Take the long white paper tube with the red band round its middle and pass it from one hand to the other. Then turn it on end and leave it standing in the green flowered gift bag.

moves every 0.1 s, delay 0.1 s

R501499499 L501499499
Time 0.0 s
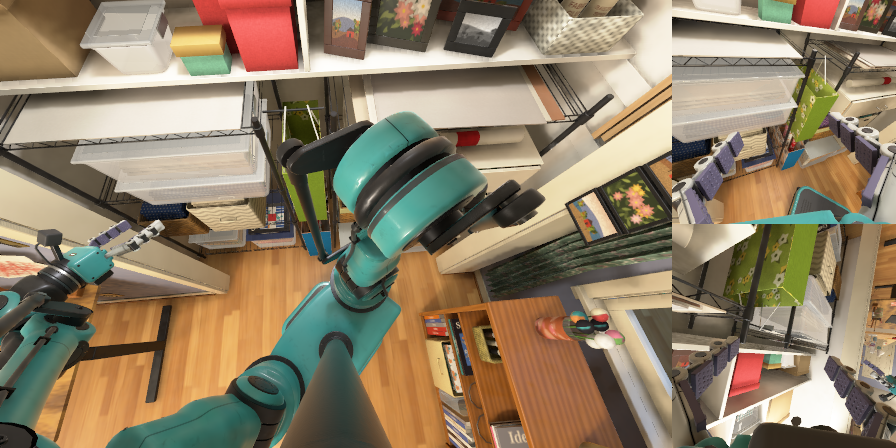C567 R522638349423538552444500417116e514545277 L382634308531545584593466484116e439548220

R503499500501500499500 L502498501
R506500502502500498500 L505497505500501499500
R512503506504501496500 L510495512500501498500
R520506510505502493500 L515494521500502496500
R530510515507503490500 L522492530499502495500
R539514519509503486500 L529490538499503494500
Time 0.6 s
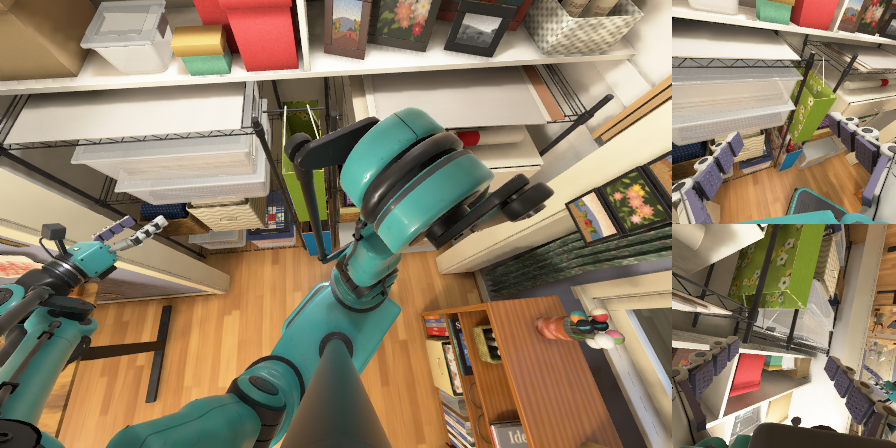C567 R525639351425539554443505418116e516545279 L385634312533545583592464483116e439548221

R547518520511504483500 L536488543499504493500
R553520520511504481500 L540487546499504492500
R556522517510504480500 L543487546499505491500
R557522515509504480500 L545487545498504491500
R557523512508504479500 L548487542498505491500
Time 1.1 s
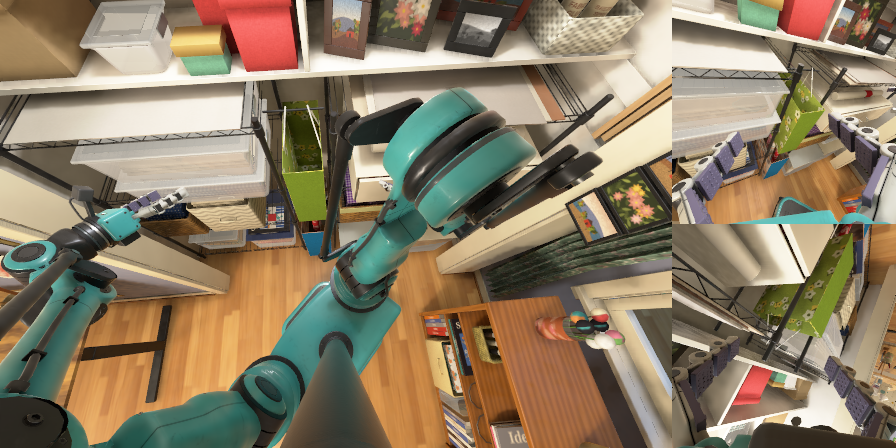C567 R543647359438546563443529423116e527546285 L399630329542543580587455479116e440548225

R557523510508504479495 L550486540498504491500
R556523507507503479500 L552486538498505491500
R556523506506503479489 L553486536498504491500
R555522505506503479500 L554487534498505492500
R554521505506502479491 L555487531498504492500
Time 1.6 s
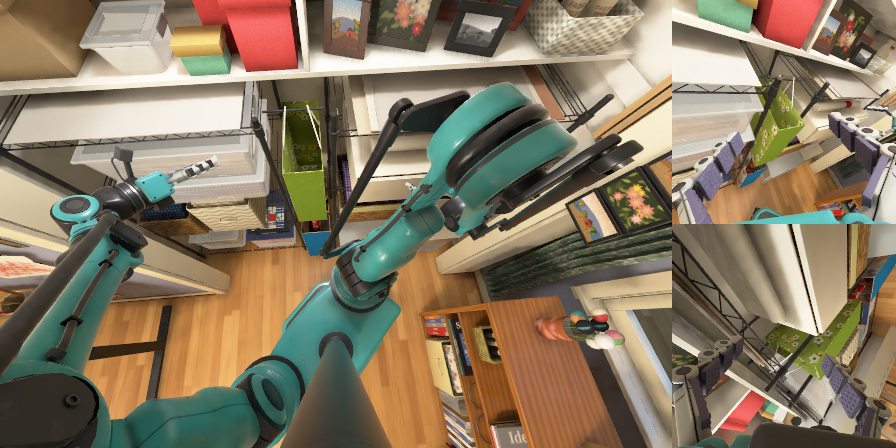C567 R567657363456554571452553430104e540549290 L419625346552540575579443476116e443548229

R553520505506502479500 L556487529498504492500
R552519506506501479491 L558486526497504491500
R550518508506501479500 L559486524497505491500
R548516510506500479493 L560486522497505491500
R545514513507500480500 L562487520496505492500
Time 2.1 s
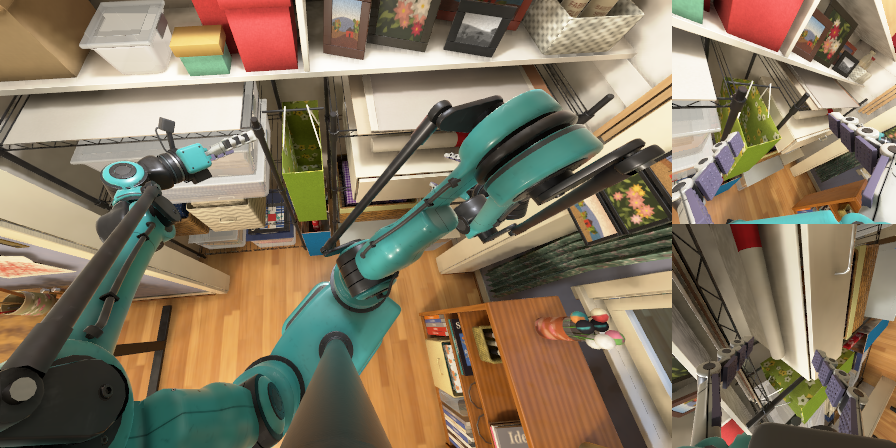C567 R588666366474558577469571436087e551554294 L442620359561537570570434474116e446549233

R542511516508499480496 L564487517496505492500
R538510521508499481500 L565487514496505492500
R533508526508499482500 L565486512496505492500
R526508533508499484500 L565486510496505492500
R519509538507499487500 L565486508495505492500
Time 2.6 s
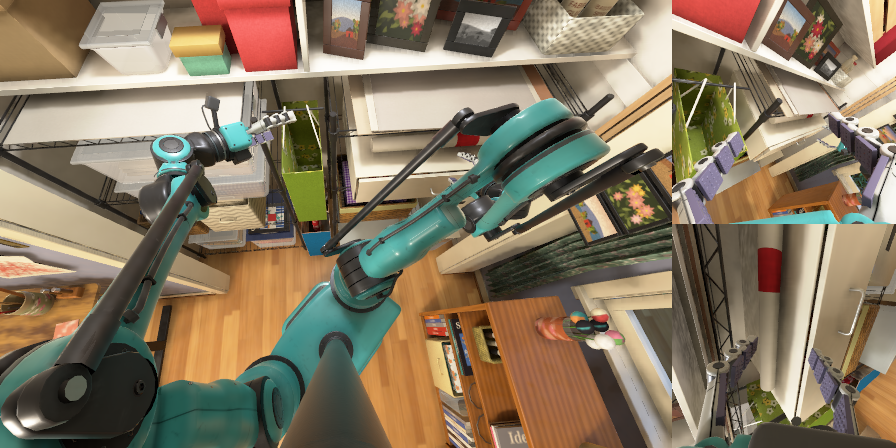C567 R605672374488555583492583444077e561561298 L468615366569534564561425474116e450549235

R511512542505499491500 L564487505495505492500
R505514544 L562487503495504492500
R500513542 L557488500496504493500
R498512537501500499500 L549490499497504494500
R497509528 L538492498497503496500
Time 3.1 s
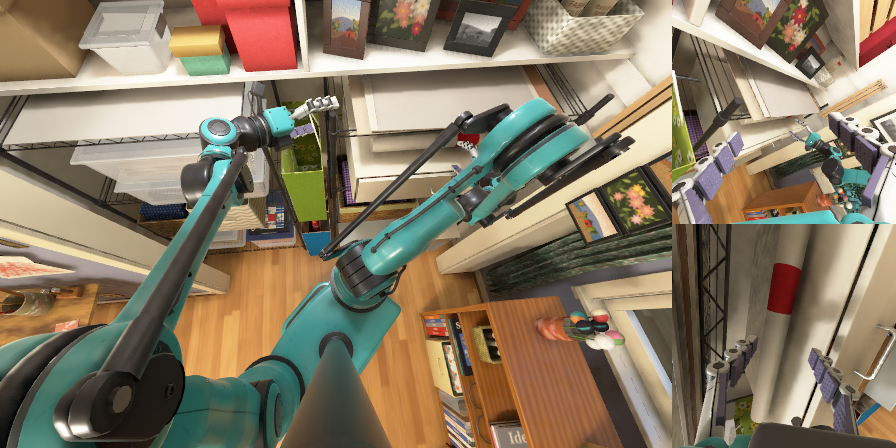C567 R610677391494551586503586450077e567568308 L494611369576531557551417477116e454549237

R498506519 L526494497498502497500
R499502510 L515495497
R499500504
hold
L501498498
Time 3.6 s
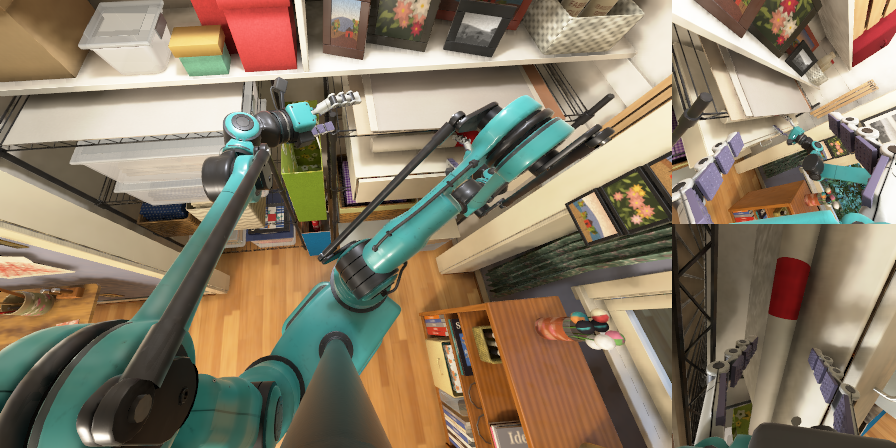C567 R609680400494550586504587450077e568572313 L505609369579530554547414478116e456549238

hold
hold
R500498499
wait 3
R500497498 L500497497
R500497497 L500497496
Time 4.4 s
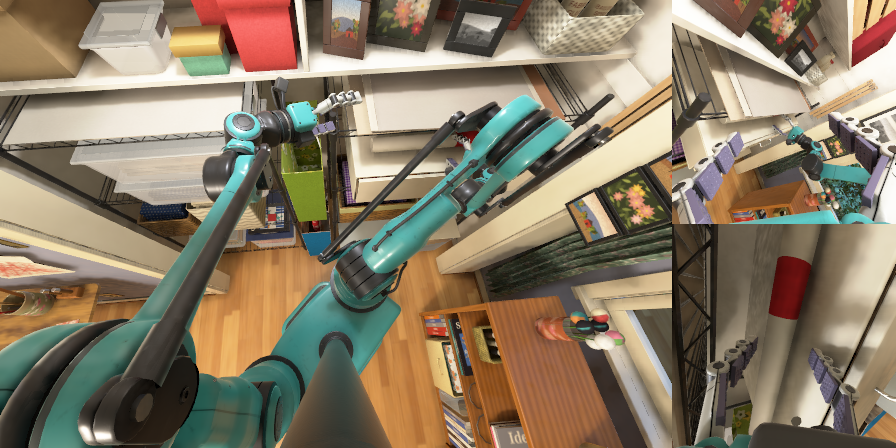C567 R609680400494550586504587450077e568572314 L505609369579529553547414478116e457549238

hold
R500497497
hold
hold
hold
R501500504 L500498498
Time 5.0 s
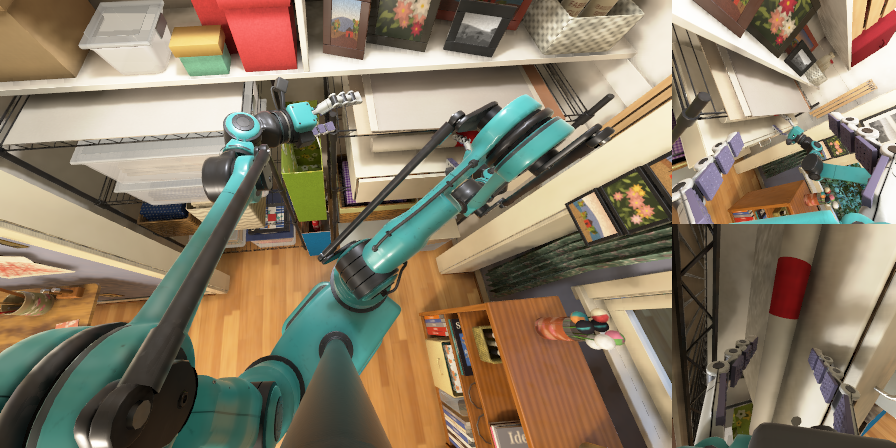C567 R609680400494550586504587450077e567571313 L505608368579529553547414478116e457549237

R501502511499500500500
R501505520499499500500
R500508527498499500500
R500509530497499500500
R500509528496499499500
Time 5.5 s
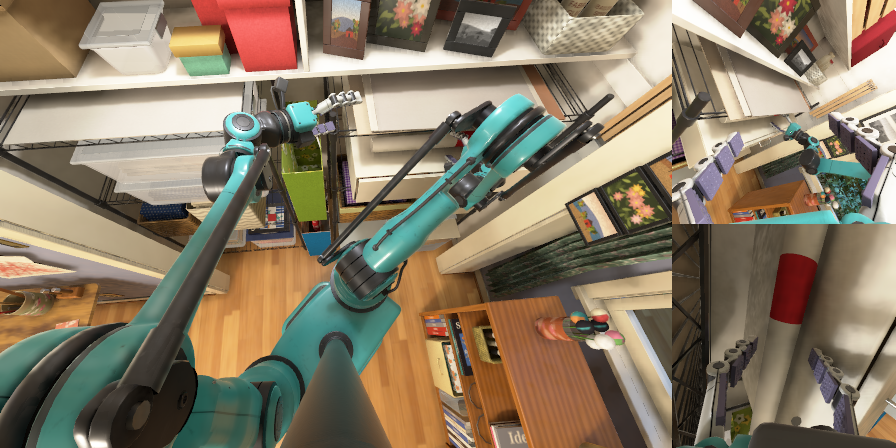C567 R610682407493552585504586449077e568573316 L505608368579529553547414478116e457549237

R499508523493499499500
R499507517491499499500
R499506512491500499500
R499504508493500499500
R500502504
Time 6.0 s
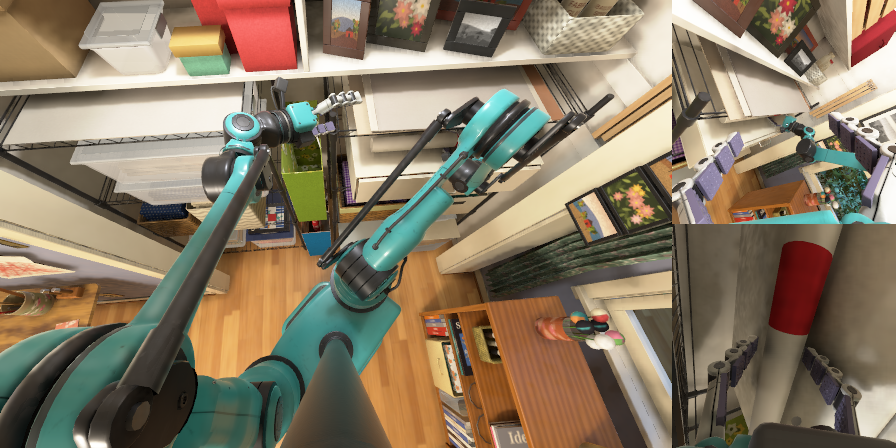C567 R610686416493560579505580440076e566575322 L505608368579529553547414478116e457549237

hold
hold
R500499499500500500460
R500499499500500500460
R500499499500500500460
hold
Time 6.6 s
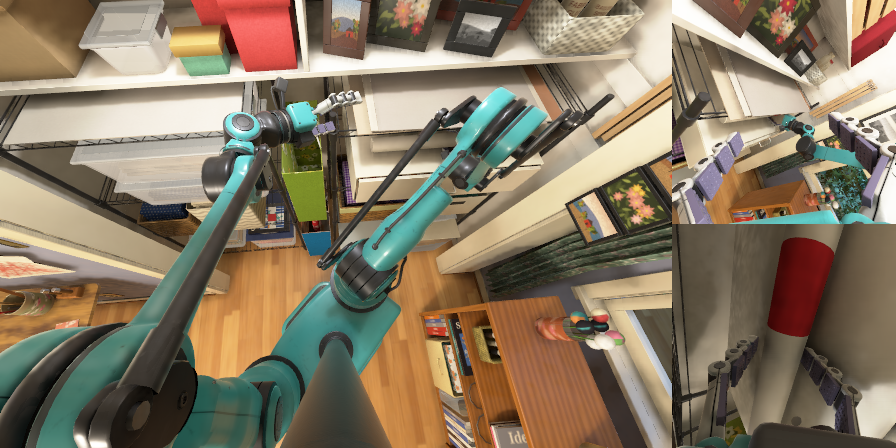C567 R610687416493563578506578438075e565575322 L505608368579529553547414478116e457549237

R500499499500500500460
R500503499500500500490
R501502499500500500490
R501501496500500500490
R502499490499500500490
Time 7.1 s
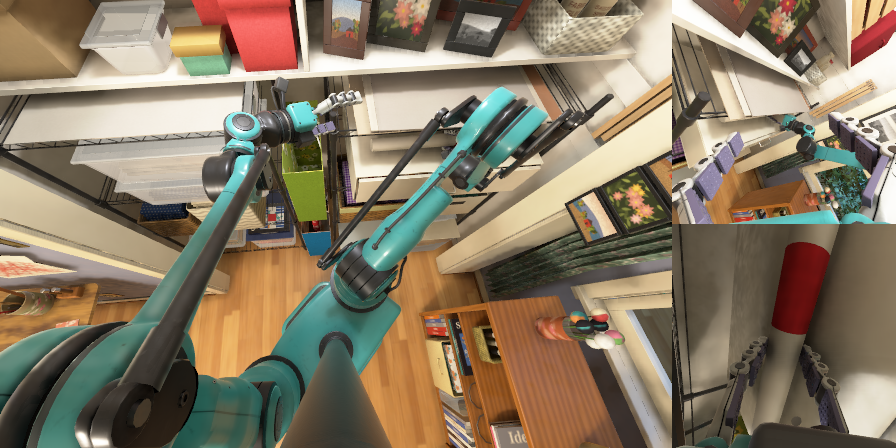C567 R610686417493562578505578438048e565575323 L505608369579529553547414478116e457549238

R502495480
R503490470
R503486467
R503484471
R502488480
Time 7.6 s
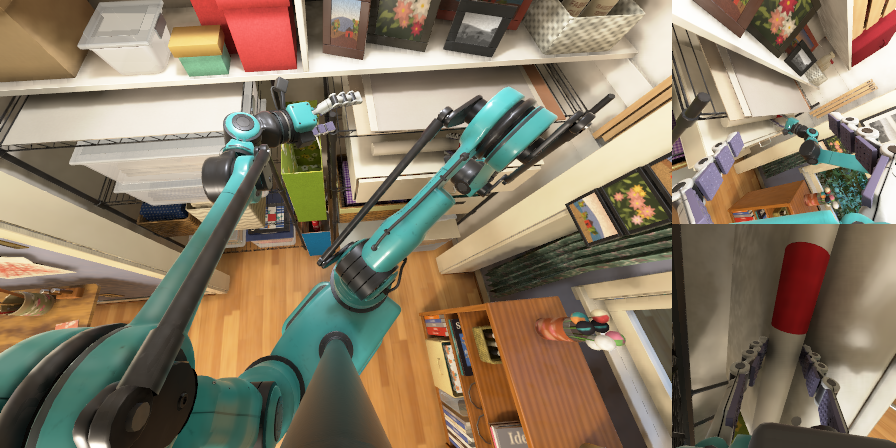C567 R610684409493563577506578437048e564572317 L505608368579529553547414478116e456549236

hold
hold
hold
R500497498501500500500
hold
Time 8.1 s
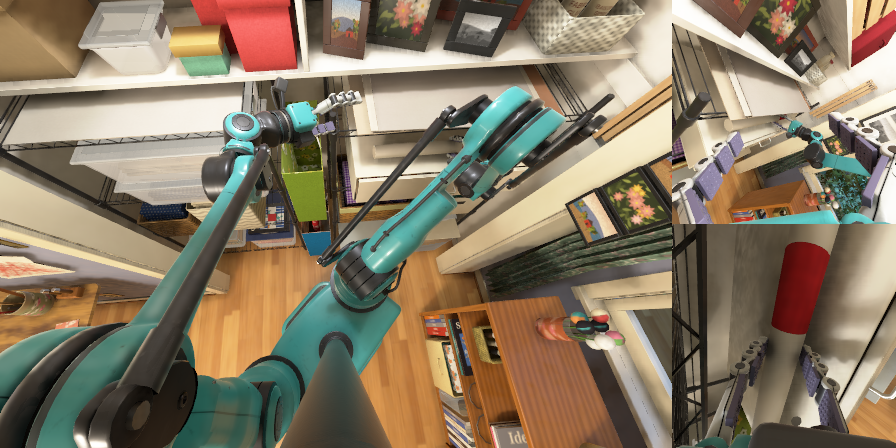C567 R611682404493563577505578437048e564570315 L505608368579529553547414478116e456549237

hold
R498497495
R497497490
R494495482
R491494474
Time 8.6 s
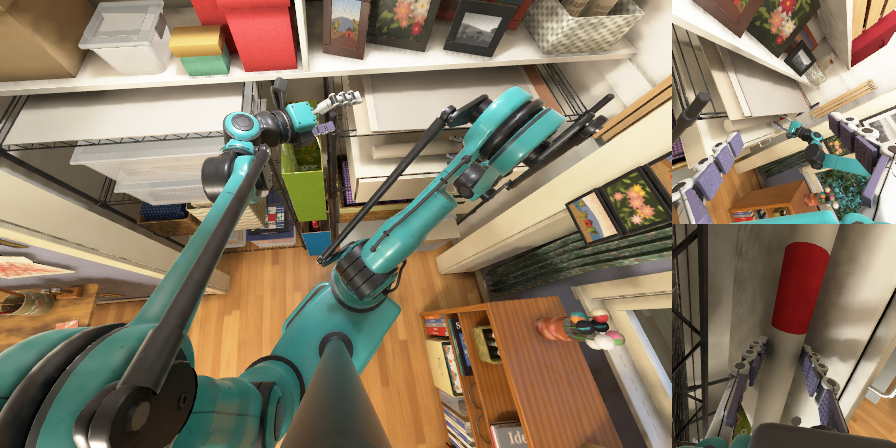C567 R610682404493563578506578438048e563569315 L505608368579529553547414478116e456549237

R487492464
R483491457
R481489451
R480488449500501501500
R479485449498502504500
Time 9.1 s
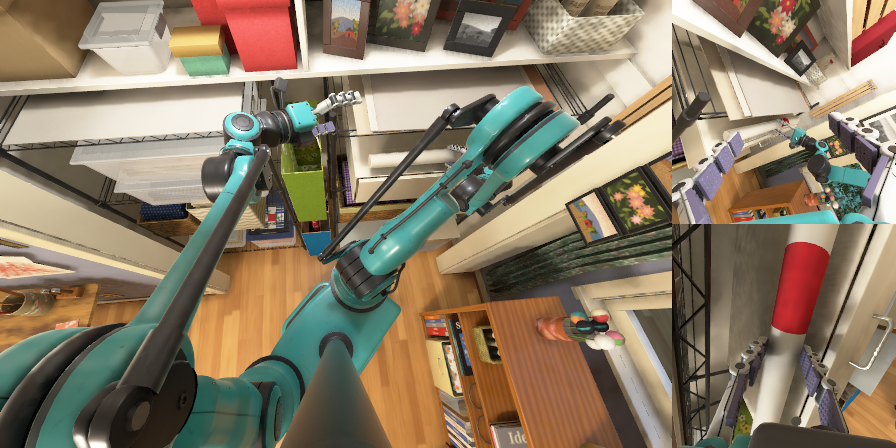C567 R605679390493562578506578438048e561564308 L505608368579529553547414478116e456549237

R478481452497503506500
R476475455496505510500
R476470458495507513500
R475464462493508515500
R475461468493509517500
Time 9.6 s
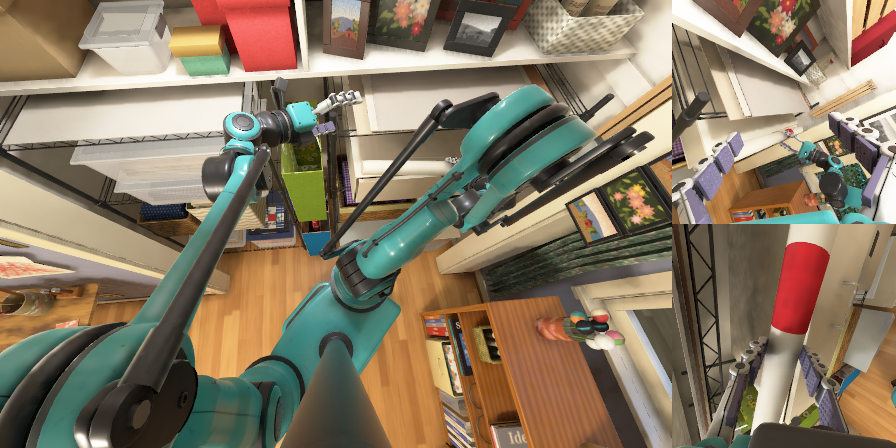C567 R595672371491565576495575435048e551555296 L505608368579529553547414478116e456549237

R474458474492510518500
R474457480493510519500
R475457487493509519500
R476458493494509518500 L501498499500500500497
R479462497495508516500 L504500501
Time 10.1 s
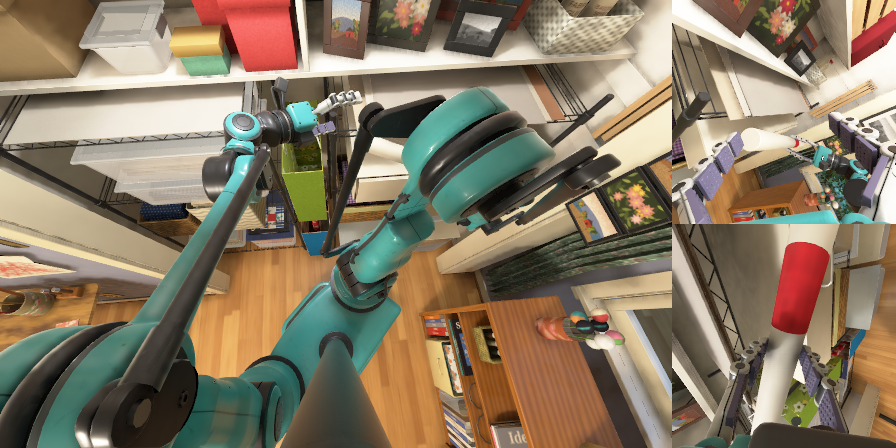C567 R585656361484570569467562429048e528546284 L505608369579529553547414478116e457549238

R482468498496506513500 L508501504500500500490
R487476498497504510500 L516504509
R491483499499503506500 L524507514500500500492
R496490499500502504500 L530509518
R498494499 L533511520500500500492
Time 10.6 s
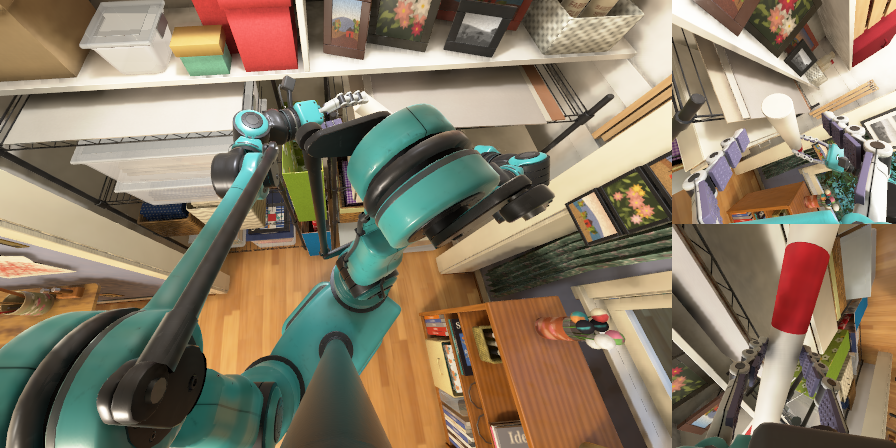C567 R578644361477571566450550429048e516545279 L510610372579529553546414478099e458550241

L532511520
R500497498500500500500 L531510518500500500497
L525507514
L518504510
hold
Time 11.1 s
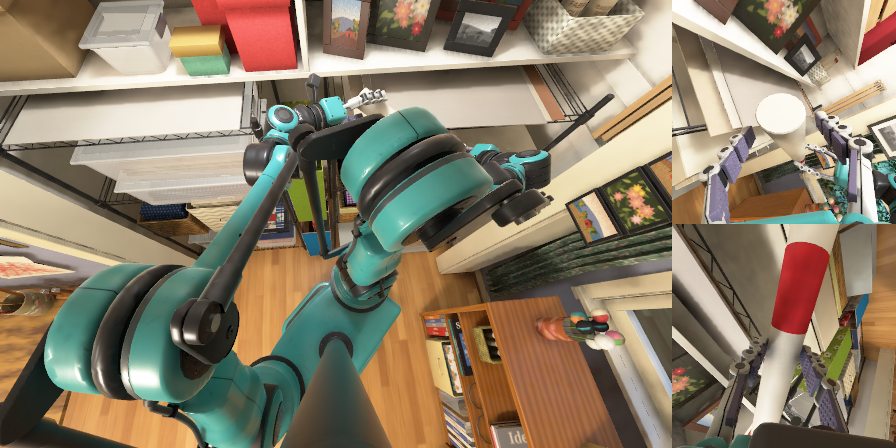C567 R578643361477571567449549430048e514545278 L522615380580529553546414478088e461555250

hold
L501499499
L500499498501500500460
L500498498500500500460
R500498498 L500498498500500500460
